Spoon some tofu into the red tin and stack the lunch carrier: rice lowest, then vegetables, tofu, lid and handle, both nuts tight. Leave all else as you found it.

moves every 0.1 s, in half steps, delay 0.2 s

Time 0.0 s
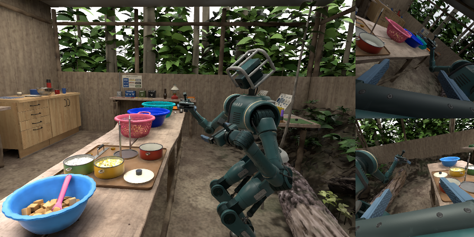C512 R514562598501508400400492498110e567610659 L538569482460507591581456539110e611616452

hold
R500496500 L500496500
R500484500e500484500 L500484500e500484500
R500468500e500466500 L500468500e500466500
R500454500e499456502 L500454500e498456499
R500450500e496454502 L500450500e497454495
R500452500e496456502 L500452500e498456496
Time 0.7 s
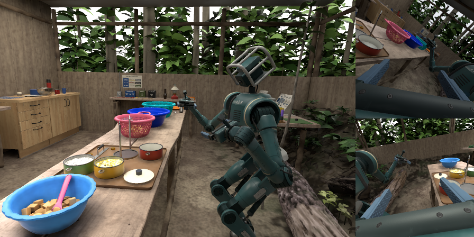C512 R514556598501508400400492498110e567606659 L538563482460507591581456539110e611612452

R500458500e500460500 L500458500e500460500
R500462500e501460498 L500460500e499460502
R500460500e501460498 L500460500e500460500
R500460500e500460500 L500460500e502460501
R500462500e503462500 L500464500e502462501
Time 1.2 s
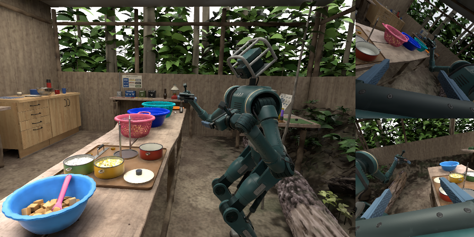C512 R514544598501508400400492498110e566594660 L538551482460507591581456539110e610600451

R500472500e507466498 L500472500e505466507
R500486500e507480498 L500486500e505480507
hold
hold
hold
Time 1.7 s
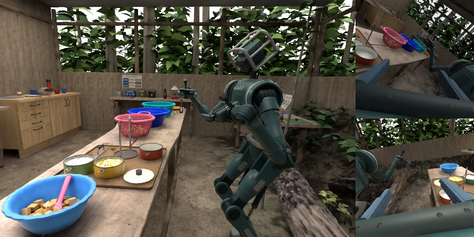C512 R514537598501508400400492498110e567584659 L538544482460507591581456539110e611591453

hold
hold
R500500500 B500502498
B500506492
B501511485
B502516479
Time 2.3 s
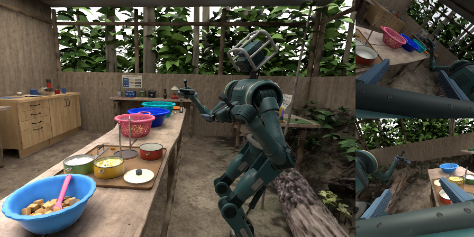C512 R514537599500508400400492499110e568584659 L537543482460507591581456539110e611591452

B502520474
B502524469
B502528464
B503531460
B503533456
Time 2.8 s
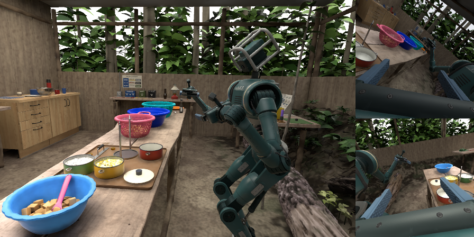C512 R518537598491508401401492509110e576584654 L529543479469507595585456531110e601591444

B504535454
B504535453
B504536452
B504536452
B504535454
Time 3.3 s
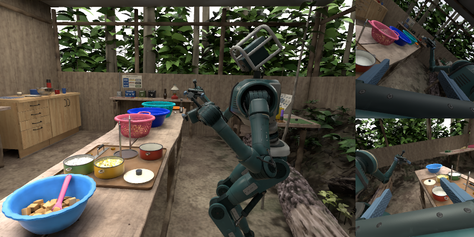C512 R524537596474508404404492526110e590584641 L514544477486507599589456516110e579591430

B503533457
B503531459
B503528463
B502525467
B501521473
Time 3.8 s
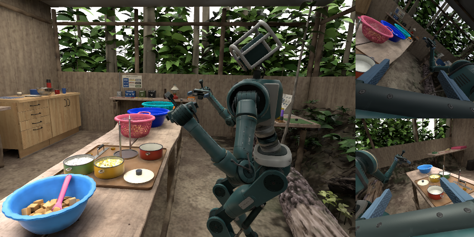C512 R529536592458508410409492542110e602584626 L499543477503507600590456500110e555591420

B501517478
B501512484
B501507490
B500503495
B498503495
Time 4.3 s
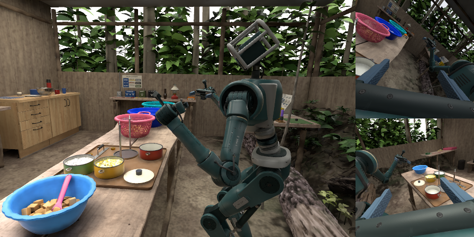C512 R531537590450508414413492549110e608584616 L492544478512507599590456492110e541591416

B496508490
B494513483
B492518476
B489523469
B487528463
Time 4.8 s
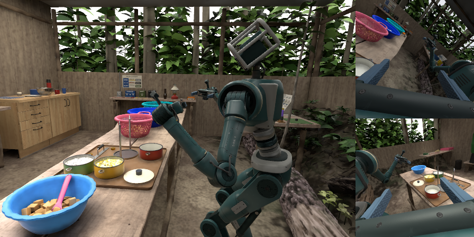C512 R534537589446508416416492553110e611584612 L490544478516507598589456489110e537591414

B486531459
B485533456
B485534454
B484536451
B484537451
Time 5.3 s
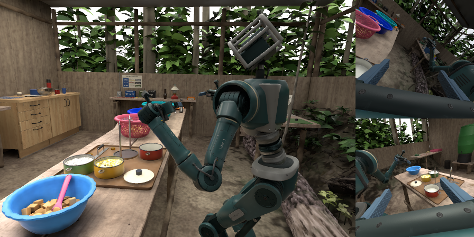C512 R546537580434508425425492565110e625584592 L485543477531507595586456475110e523591407

B484536451
B484534453
B485533456
B486531459
B488527464
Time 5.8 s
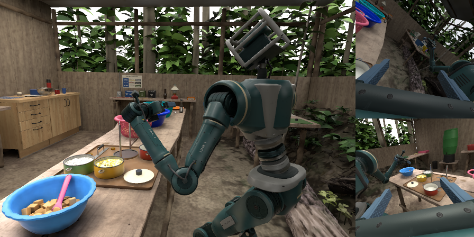C512 R558537567421508439438492578110e638584565 L479543478548507587580456459110e503591402

B490523469
B491519474
B493514481
B496509487
hold
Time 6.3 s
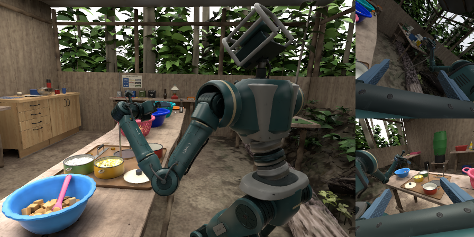C512 R564536557414508449448492585110e643584544 L475544478558507581575456450110e488591400

hold
hold
hold
hold
L492506494488502490460
L483512486473502480460
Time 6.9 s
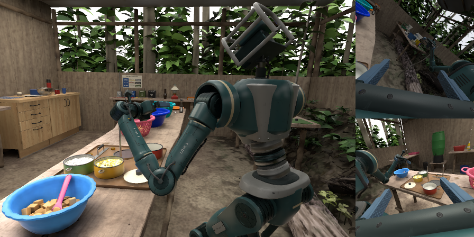C512 R565537556414508450449492586110e644584540 L475543479560507580574456449110e486591400

L474520475456502468460
L466524469442500456460
L462526465435498453460
L457528464431494455460
L457528464430488459460
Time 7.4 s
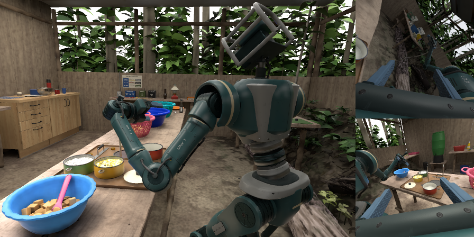C512 R565536556414508450450492586110e644584540 L469547473563517576559427467084e481583393

L457526464429482460467
L456526462427478462500
L454528461428476465500
L454528461427470469500
L454528461428466473500
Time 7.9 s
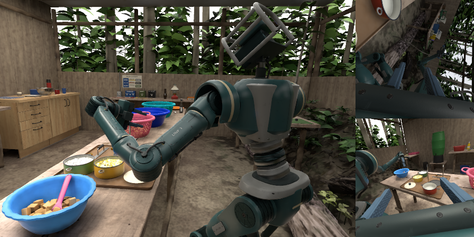C512 R565537556414508450450492586110e644584540 L457555463565538566522408531039e474566383

L453528460428462476500
L450530457430458480500
L448530459432454484500
L447530458432450487500
L447530455436448493500
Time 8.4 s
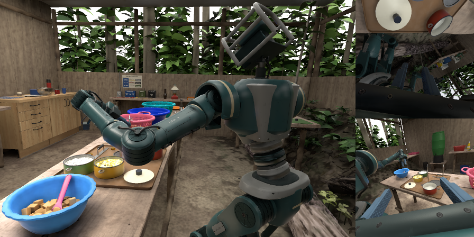C512 R565537556414508450450492586110e644584540 L444563452558562553481448583033e470553380

L445532453437446497500
L442534451439442501500
L439534448441440505500
L436536448443438509500
L435540447446438514500
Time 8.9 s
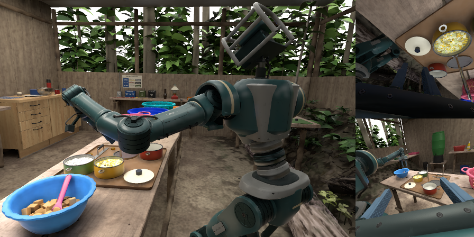C512 R565537556414508450450492586110e644584540 L429571439540585532434502575033e467545380

L431542442449438520500
L427546438452436525500
L427554441458442528500
L432558445467450527500
L448548456478466520500e498502506
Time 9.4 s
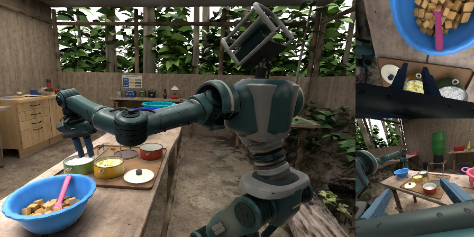C512 R565537556414508450450492586110e644584540 L411582423516599503403515518033e465541382

L466534472488482514500e494508508
L483520489495492506500
hold
hold
hold
